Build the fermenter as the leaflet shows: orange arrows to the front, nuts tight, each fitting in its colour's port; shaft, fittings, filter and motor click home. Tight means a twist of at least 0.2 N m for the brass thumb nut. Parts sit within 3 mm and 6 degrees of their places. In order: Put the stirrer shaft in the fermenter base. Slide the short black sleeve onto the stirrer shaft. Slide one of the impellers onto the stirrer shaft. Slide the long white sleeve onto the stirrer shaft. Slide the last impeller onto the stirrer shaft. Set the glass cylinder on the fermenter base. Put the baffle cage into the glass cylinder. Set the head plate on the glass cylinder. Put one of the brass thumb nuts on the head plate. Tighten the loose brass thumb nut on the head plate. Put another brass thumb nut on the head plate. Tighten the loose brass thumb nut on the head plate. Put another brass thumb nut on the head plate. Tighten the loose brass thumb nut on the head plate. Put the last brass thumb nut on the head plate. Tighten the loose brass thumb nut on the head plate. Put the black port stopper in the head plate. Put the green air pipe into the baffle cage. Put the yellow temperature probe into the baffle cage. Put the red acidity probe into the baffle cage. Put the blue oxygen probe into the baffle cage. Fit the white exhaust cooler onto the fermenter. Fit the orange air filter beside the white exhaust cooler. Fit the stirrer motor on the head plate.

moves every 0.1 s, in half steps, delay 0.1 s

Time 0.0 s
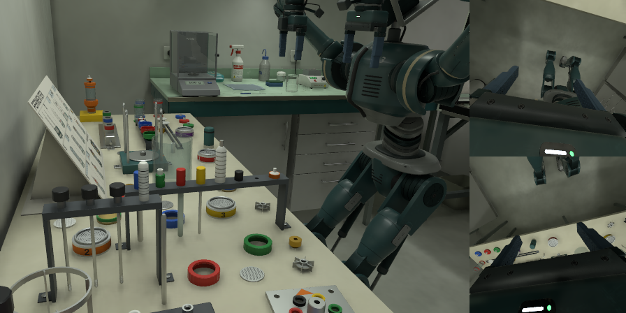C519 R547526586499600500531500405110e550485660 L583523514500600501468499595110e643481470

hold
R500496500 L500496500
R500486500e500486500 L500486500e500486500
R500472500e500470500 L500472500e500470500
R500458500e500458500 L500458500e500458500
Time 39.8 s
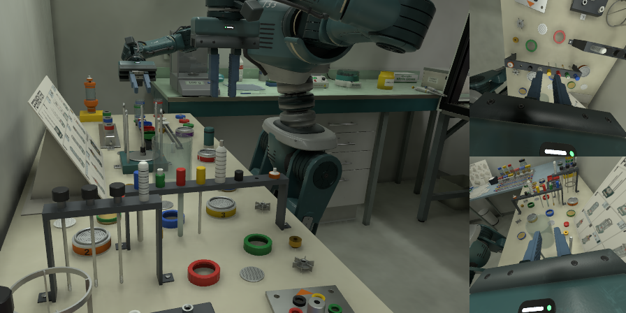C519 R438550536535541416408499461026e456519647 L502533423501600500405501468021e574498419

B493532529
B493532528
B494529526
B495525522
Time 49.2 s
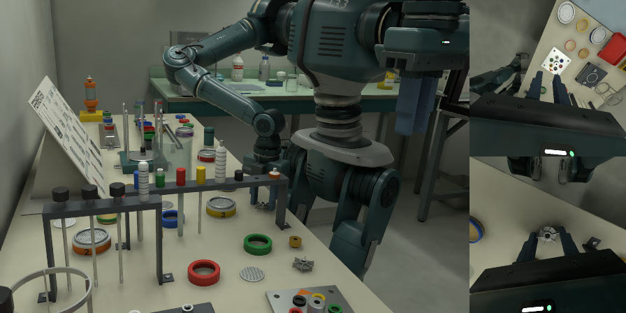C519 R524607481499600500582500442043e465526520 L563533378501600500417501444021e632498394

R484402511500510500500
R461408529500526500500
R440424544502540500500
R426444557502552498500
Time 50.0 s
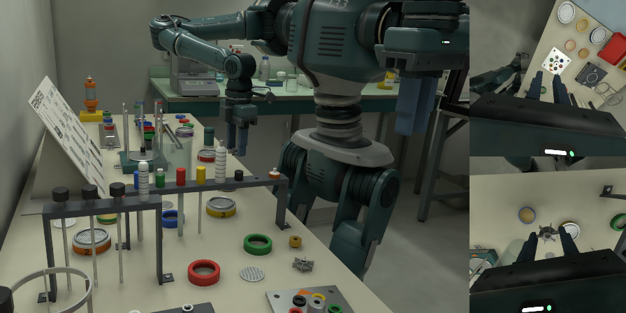C519 R501578498500600500540500408043e452508557 L563533378500600500417501444021e632498394

R414466563500558502500e514466629
R414466563502558500500e526472621
R414466565502560500500e536478615
R412466565502560500500
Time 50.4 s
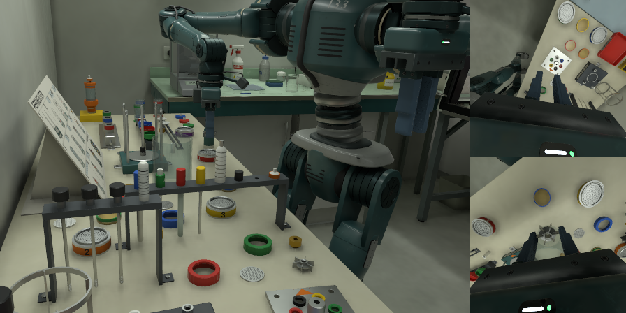C519 R482571512501600500497500400043e457502584 L563533378500600500417501444021e632498394

R412466565502558500500
R412466563502558500500
R414466563500558502500
R414466565502558502500
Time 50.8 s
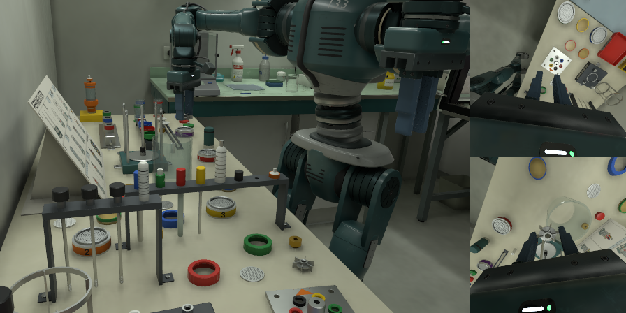C519 R464564525501600500455500411043e467500602 L563533378500600500417501444021e632498394

R414466565502558502500
R412468563502560500500
R414468561500558500500
R422472557500552502500
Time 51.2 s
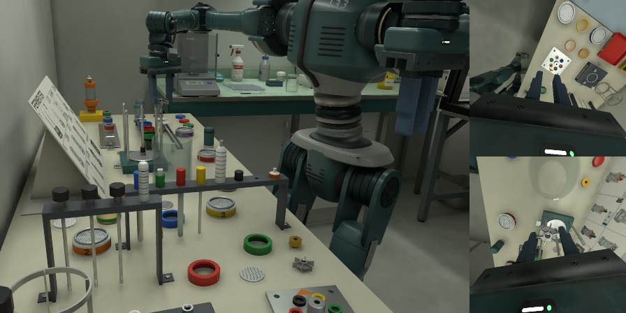C519 R446556539501600500422501438043e474500609 L563533378500600500417501444021e632498394

R434480550502544502500
R453502536502532502500
R469524521502520500500
R486536510500510500500
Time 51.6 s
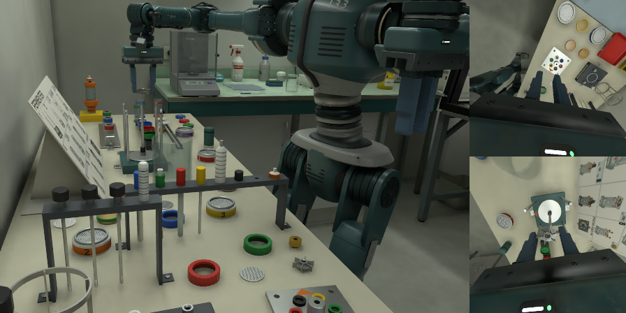C519 R434554549500600500407500463043e475500611 L563533378500600500417501444021e632498394

R496536502
R502522500
R502508500
hold
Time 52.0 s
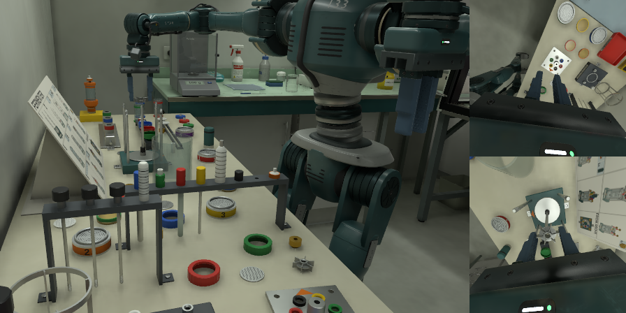C519 R432560549500600500406500466043e475501611 L563533378501600500417501444021e632498394

hold
hold
R504510500
R506520500500500502500
R504524500
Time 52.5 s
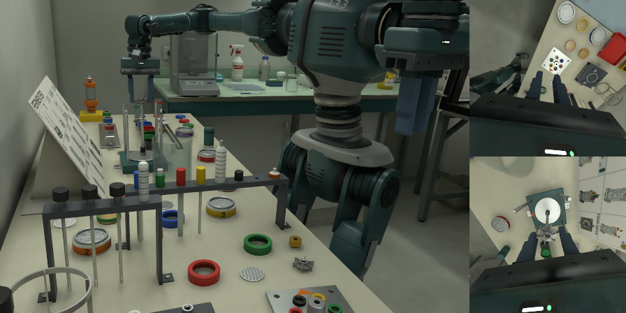C519 R433562549500600500406500465043e475501611 L563533378501600500417501444021e632498394

R502520500
R500512500
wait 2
R500500502
R500492502
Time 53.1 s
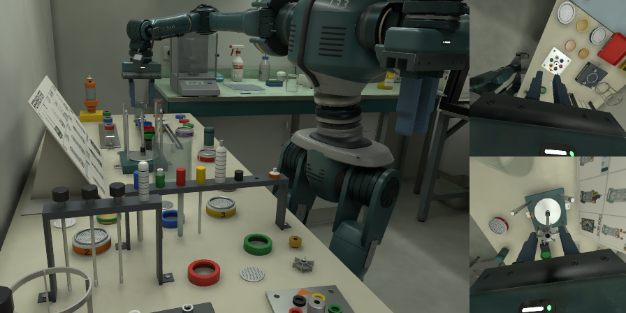C519 R433564549499600499406499466043e476501611 L563533378500600500417501444021e632498394

hold
hold
R500496500500500502500
R500502502
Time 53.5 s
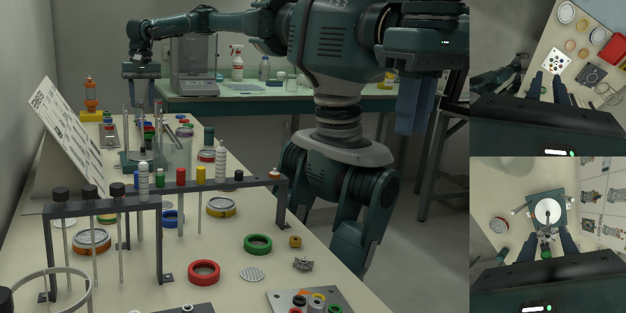C519 R433564549500600499406500465043e476501611 L562533378501600500417501444021e632498394

R500508502
R500514502
hold
hold
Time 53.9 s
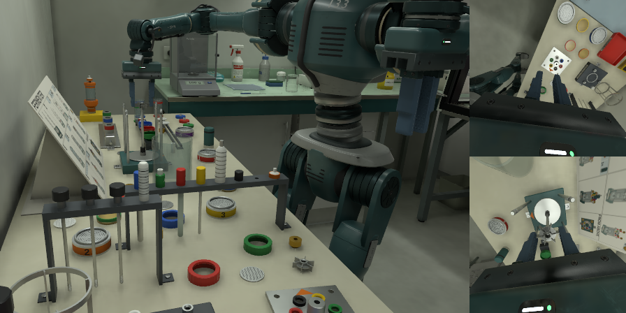C519 R433564549499600499406498465043e476501611 L563533378500600500417501444021e632498394

hold
R500500502
R500490502
R500488502
R498488504
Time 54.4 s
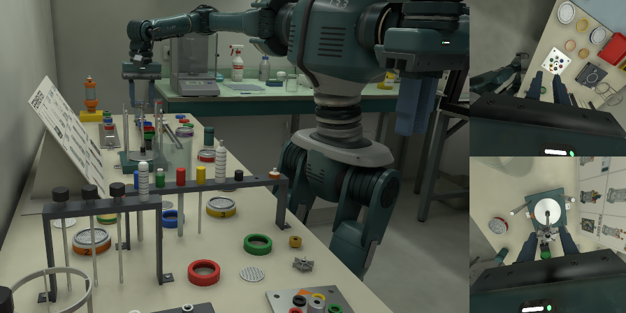C519 R433564549500600499406499465043e476501611 L562533378501600500417501444021e632498394

R498494504
R498500504
R498506504
R498510504
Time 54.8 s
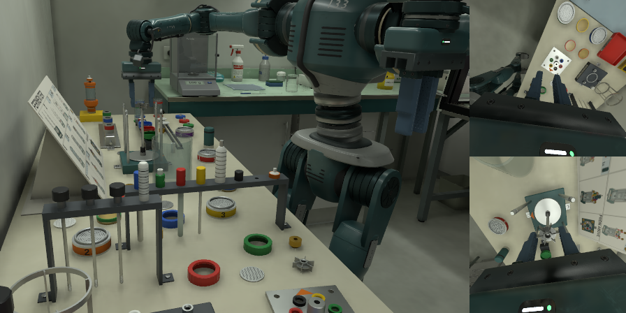C519 R433564549499600499406499465043e476501611 L563533378500600500417501444021e632498394

R500512504
hold
hold
R500500504
R500490504
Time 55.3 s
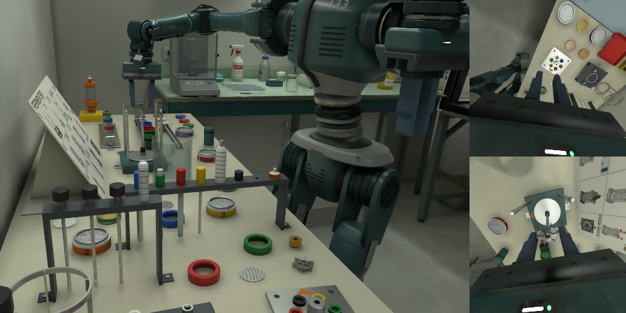C519 R433564549499600499406498465043e476501611 L563533378500600500417501444021e632498394

R500488502
R500488498
R500494498
R500500498
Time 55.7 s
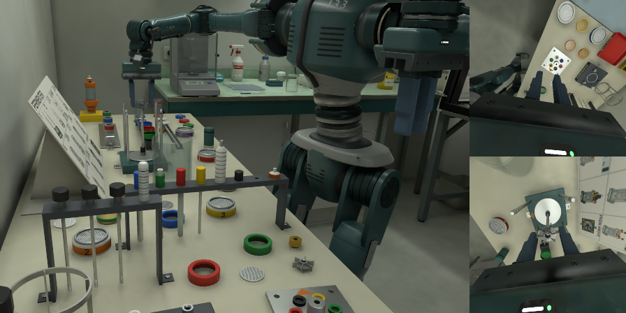C519 R433564549499600500406499465043e476501611 L562533378501600500417501444021e632498394

R500506498
R500510500
R502512500
hold
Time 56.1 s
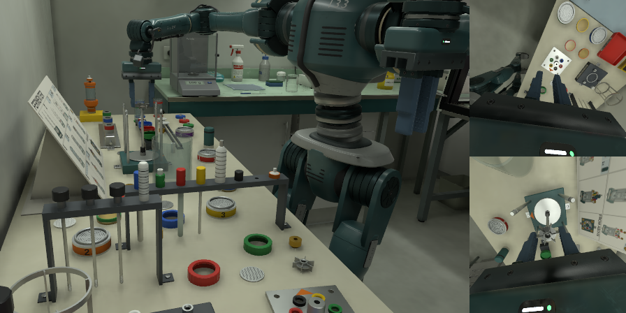C519 R433564549499600499406499466043e476501611 L563533378500600500417501444021e632498394

hold
R500500500
R500490500
R498488500
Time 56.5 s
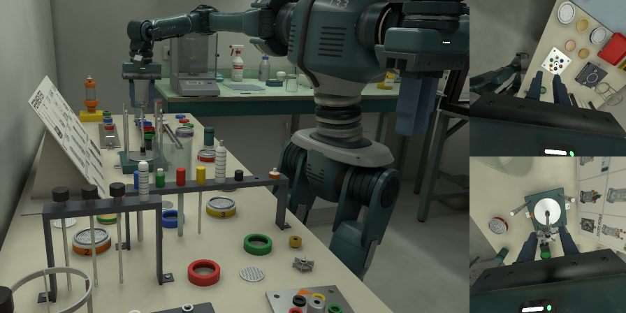C519 R433564549499600500406499465043e476501611 L562533378501600500417501444021e632498394

hold
R496494500
R496500500
R498506500
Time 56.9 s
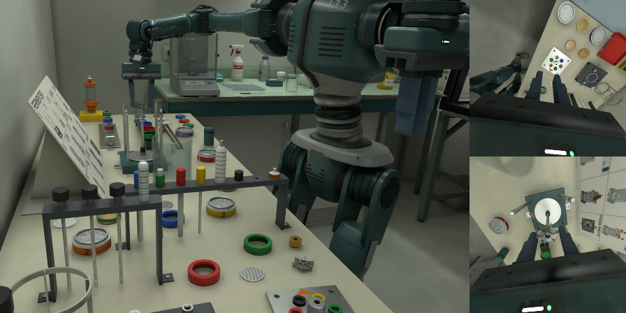C519 R433564549500600499406499465043e475501611 L563533378500600500417501444021e632498394

R498510500
R498512502
hold
hold
R498500502
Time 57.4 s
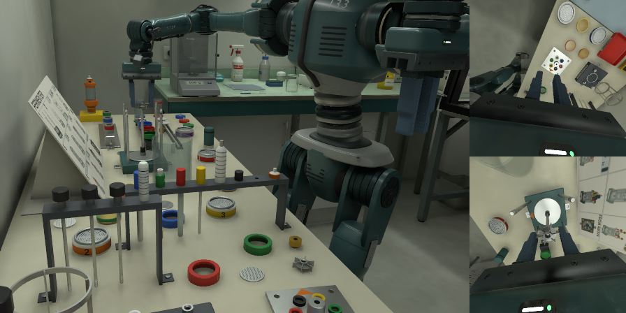C519 R433564549499600499406499465043e476501611 L563533378500600500417501444021e632498394

R498490502
R500488502
R502488502
R502494502
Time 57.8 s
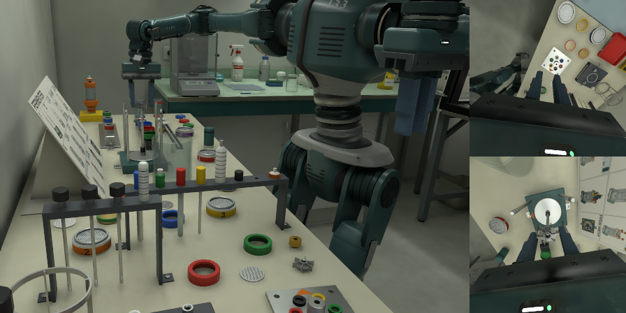C519 R433564549500600499406500465043e476501611 L562533378501600500417501444021e632498394

R502500502
R502506502
R502510502
R502512502
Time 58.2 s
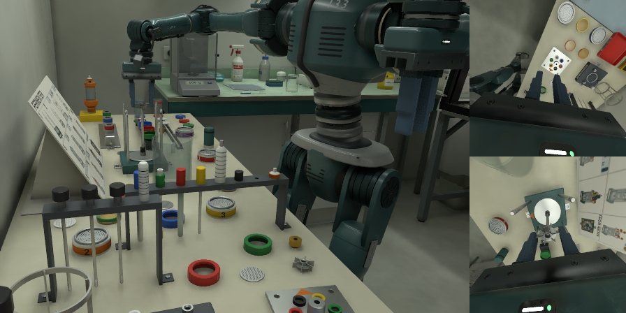C519 R433564549499600499406498465043e476501611 L563533378500600500417501444021e632498394

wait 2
R502500502
R502490504
R500488504
R496488506
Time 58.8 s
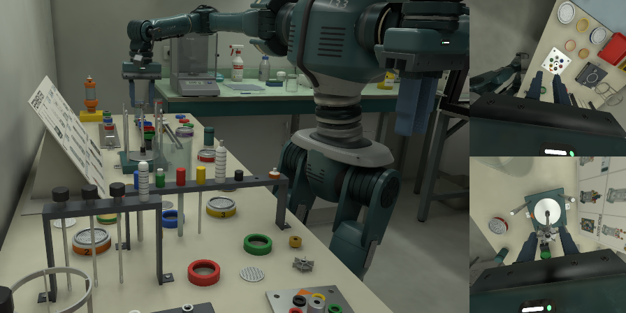C519 R433564549499600499406499465043e476501611 L562533378501600500417501444021e632498394

R496494506
R496500506
R496506506
R496510506
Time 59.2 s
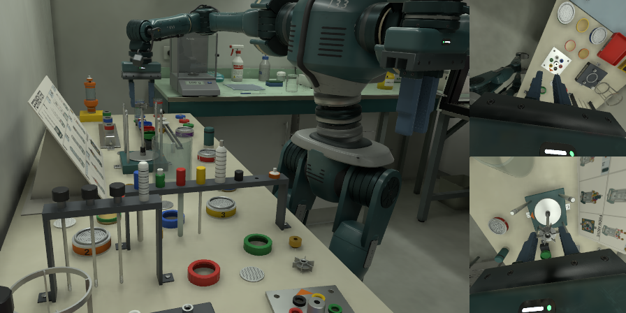C519 R433564549499600499406499465043e476501611 L563533378500600500417501444021e632498394

R496512506
hold
hold
R498500506
R498490506
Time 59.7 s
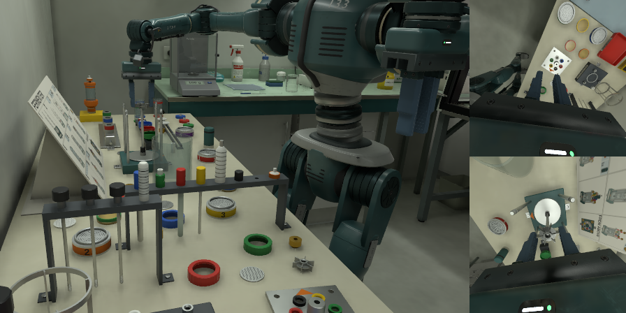C519 R433564549499600499406499465043e476501611 L563533378500600500417501444021e632498394

R500488502
R504488496
R504494496
R504500496
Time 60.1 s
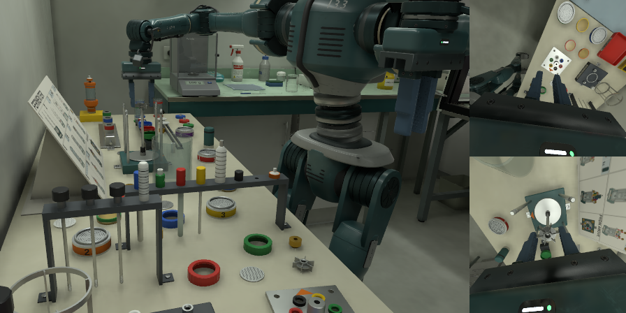C519 R433564549499600500406499466043e476501611 L562533378501600500417501444021e632498394

R504506498
R504510498
R504512498
hold
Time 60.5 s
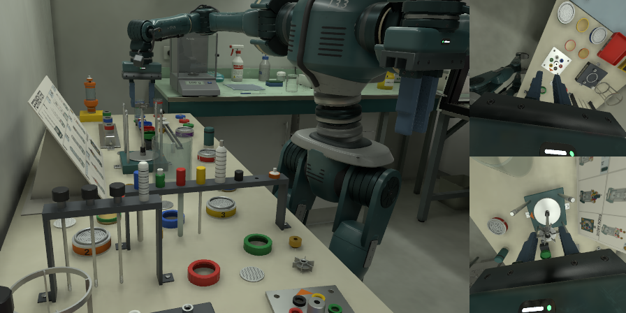C519 R433564549498600500406498466043e476501611 L563533378500600500417501444021e632498394

hold
R504500498
R504490498
R502488496
R500488496
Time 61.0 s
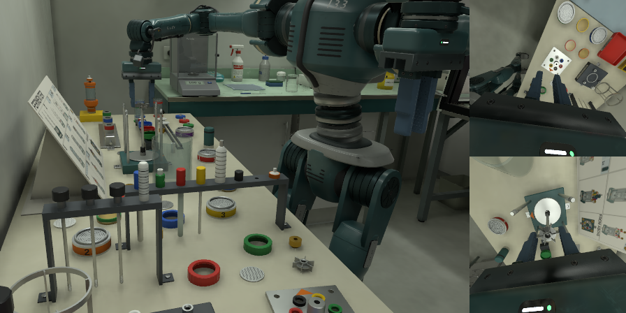C519 R433564549499600500406499466043e476502611 L562533378501600500417501444021e632498394

R500494496
R500500496
R500506496
R500510496
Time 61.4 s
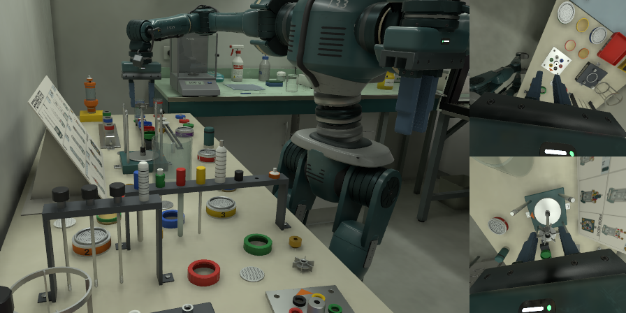C519 R433564549499600500406499466043e475501611 L563533378500600500417501444021e632498394

R500512496
hold
hold
R500500496
R500490498
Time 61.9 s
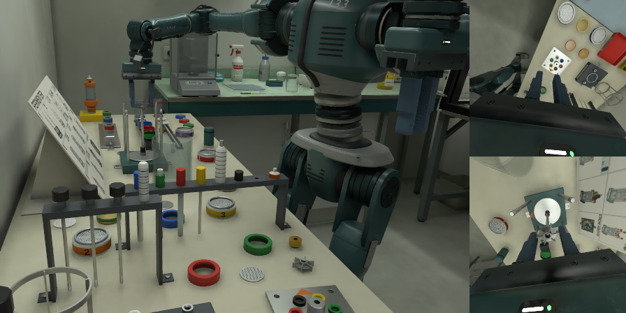C519 R433564549499600500406499466043e475501611 L563533378500600500417501444021e632498394

R500488502
R500488506
R500494508
R500502506
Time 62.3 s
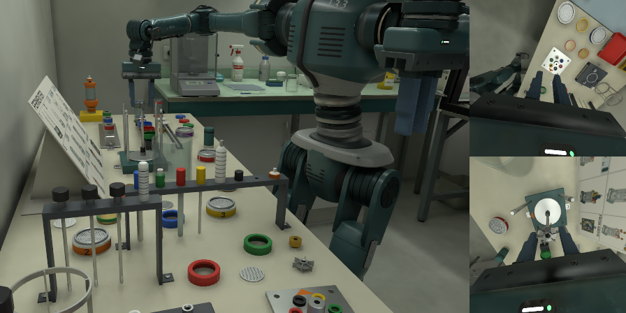C519 R433564550499600499406499465043e476501611 L563533378501600500417501444021e632498394

R500508506
R500514506
hold
hold
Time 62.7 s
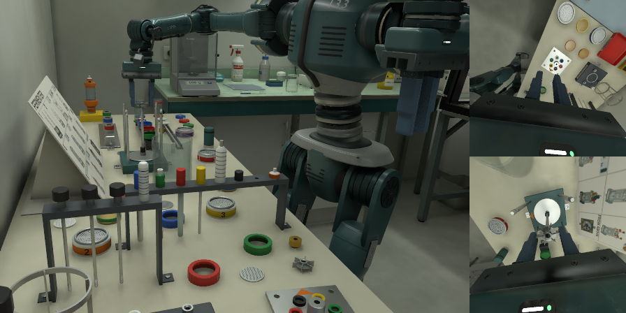C519 R433564549498600498406498465043e476501612 L563533378500600500417501444021e632498394

hold
R500502508
R500494508
R498490504
R496492500
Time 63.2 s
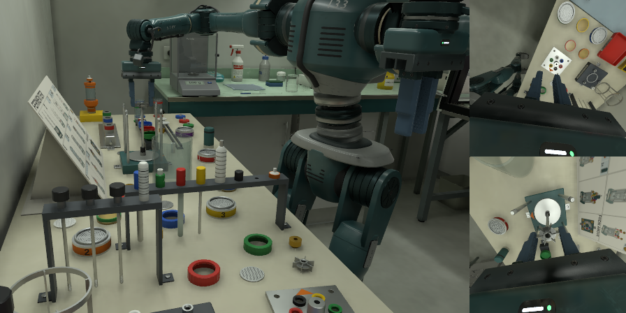C519 R433564549500600499406499465043e476502611 L562533378501600500417501444021e632498394

R494496498
R494504500
R496510500
R496514500
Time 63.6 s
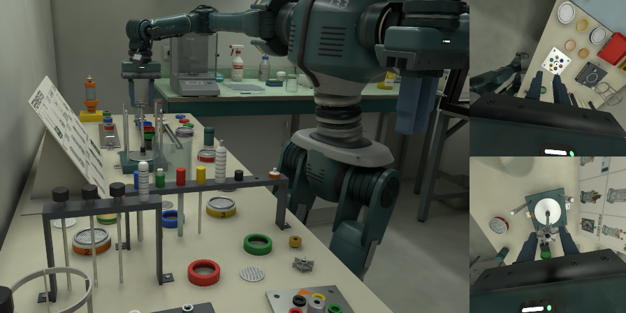C519 R433564549500600499406499465043e475501611 L563533378500600500417500444021e632498394

hold
hold
R496514502
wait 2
R496502500
R496492500
R502490502
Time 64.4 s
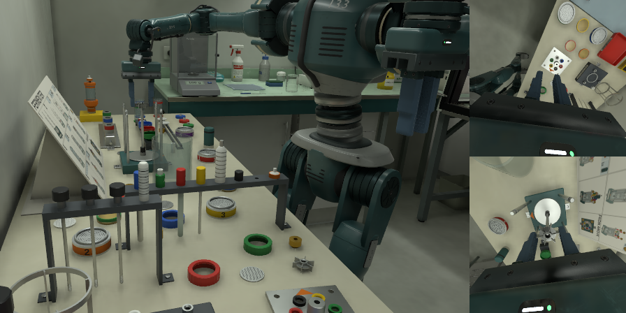C519 R433564549500600500406500465043e475502611 L563533378500600500417501444021e632498394

R506492504
R506496504
R506506502
R504514502
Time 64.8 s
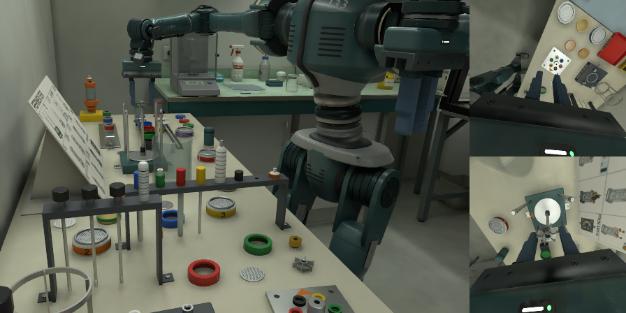C519 R433563550498600499406498465043e476501612 L563533378500600500417501444021e632498394

R504518504
R504516504
hold
hold
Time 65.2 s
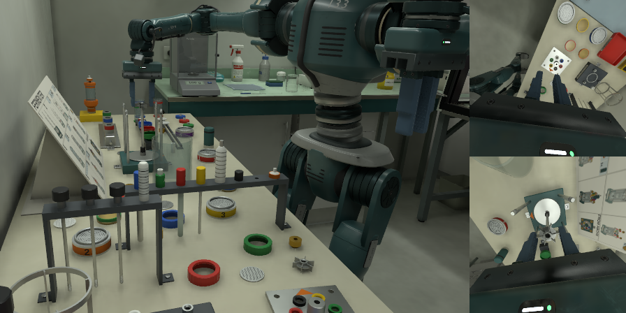C519 R433564549498600499406497465043e476501612 L563533378500600500417501444021e632498394

R502520504
R500524502
R500528502
R500532502
R500532504
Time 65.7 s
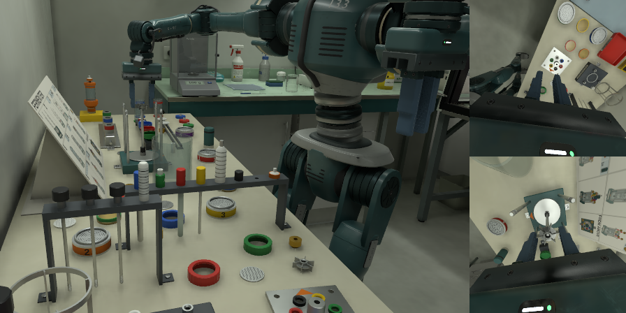C519 R433565549498600499406498465043e476502611 L563533378500600500417500444021e632498394

R502528504
hold
hold
R502534504
R502544504
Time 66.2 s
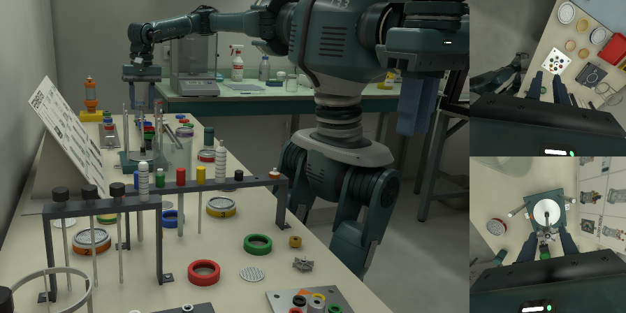C519 R433566549498600499406498465043e476502611 L563533378500600500417500444021e632498394

R502550504
R502550504
R502548504
R502544504
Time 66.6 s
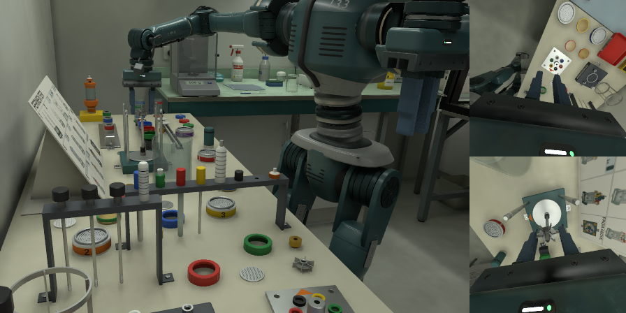C519 R433571549498600499406498465043e475503610 L563533378500600500417500444021e632498394

R502536504
hold
hold
hold
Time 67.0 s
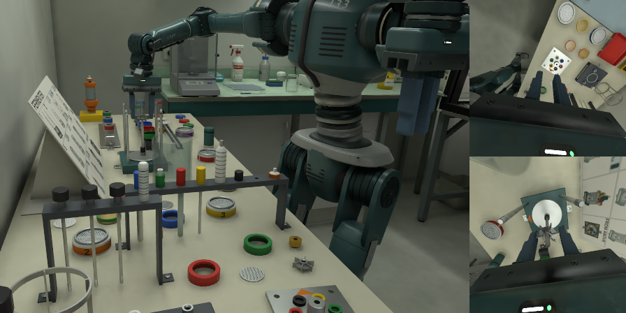C519 R433573549498600499406498465043e475503610 L563533378500600500417500444021e632498394

R502516504502500498513
R502506504
R500492502500500498500
R502472500
R502450500
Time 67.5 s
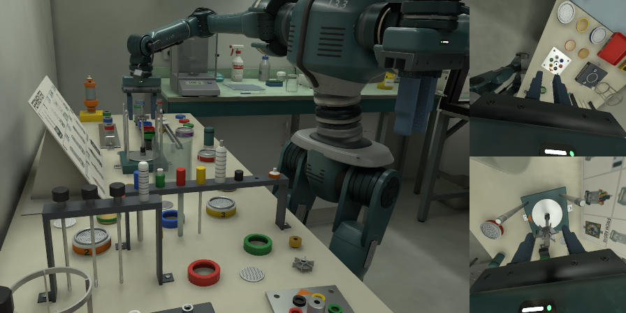C519 R433573550499600499406499465056e475503611 L562533378501600500417501444021e632498394

R500434498496500498500
R500444494478500491500
R502464490457500483500
R504482490443500476500
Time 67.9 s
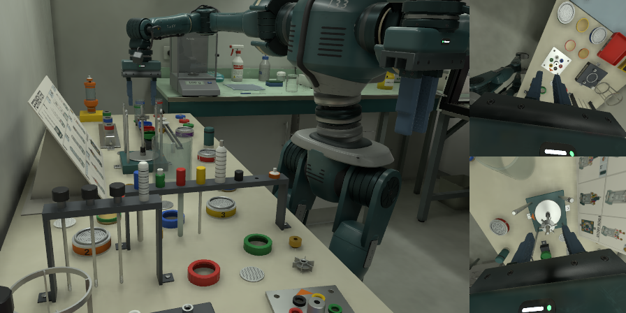C519 R433561549503599489406499465056e479501614 L563533378500600500417501444021e632498394

R504490490439500476500
R502496494439502476500
R500496498439502476500
R498496500437500478500
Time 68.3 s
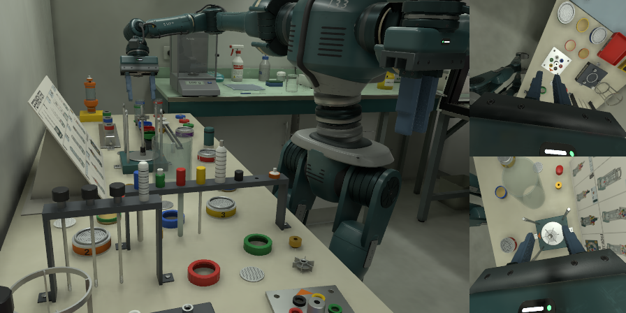C519 R434559547520583448406501466056e484500618 L563533378500600500417501444021e632498394

R498496502439500478500
R498496502447500480500
R500496502455500484500
R500496500464502489500
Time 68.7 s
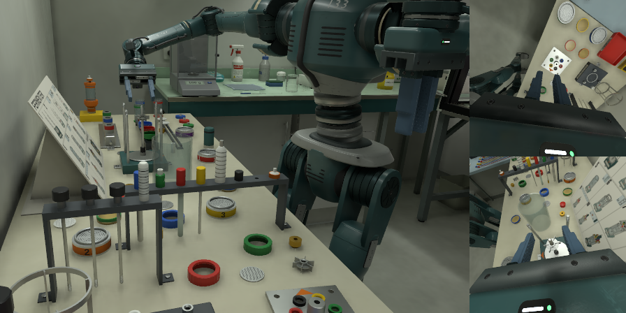C519 R434558548530551419406500465056e481502616 L563533378500600500417501444021e632498394

R500498500476502491500
R500498500488500496500
hold
hold
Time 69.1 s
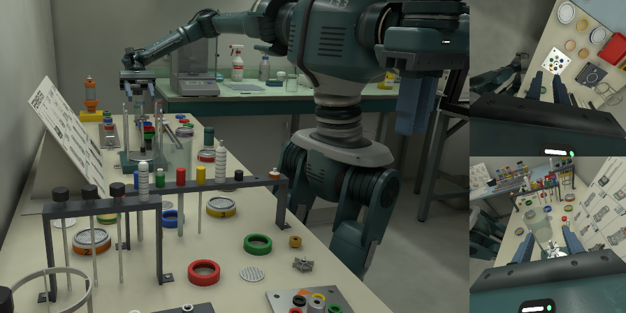C519 R434558548532537413406500466056e480503615 L563533378501600500417501444021e632498394

hold
hold
R500500500500500500460
hold
hold
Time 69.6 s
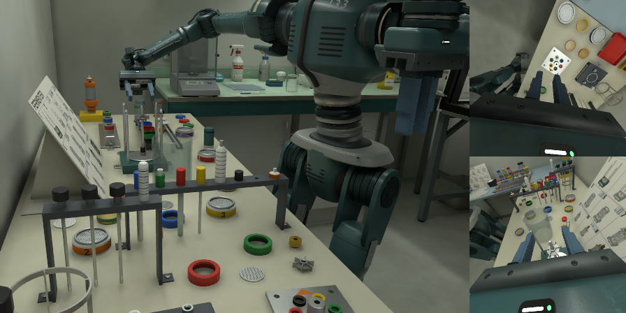C519 R434558548532537413406500466045e480503615 L563533378501600500417501444021e632498394

hold
hold
hold
hold
